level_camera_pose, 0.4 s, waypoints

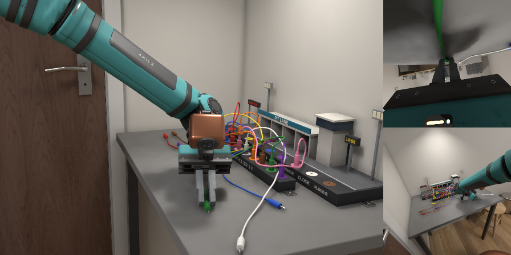R 35 326 689, 4 58 -82, 100 0 4, 11. Camera 342, 0 25 97, 100 -1 0
R509581422504558418600500504011

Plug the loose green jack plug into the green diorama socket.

R509580422504558418600500505000
